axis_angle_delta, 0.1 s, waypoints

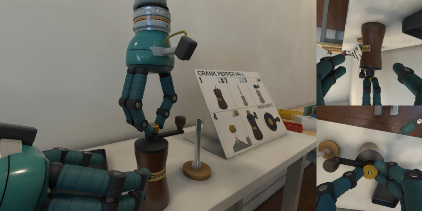R 378 -229 155, 1 0 -100, -3 100 0, 17, tips 0 -18 145, 12 16 146, -12 16 146. L 359 -144 107, 14 -90 -41, 99 16 -1, 80, tips 0 49 146, 12 -48 147, -12 -48 147. Base. Camera 177 -62 230, 73 -66 -17, -67 -74 0

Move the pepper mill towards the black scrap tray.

right position: -0.2 0.0 -0.2; rotation: -0.34 0.92 0.21 0.3; gripper: 0.2; thumb: 0.0 1.5 -0.6; index: 0.0 -1.2 -0.4; middle: 0.0 -1.1 -0.4
left position: 0.4 -0.9 -0.2; rotation: -0.10 -0.99 -0.10 0.1; gripper: 7.0; thumb: 0.0 -0.5 0.0; index: 0.0 0.4 0.0; middle: 0.0 0.4 0.0
base: 0.0 -0.1 0.1
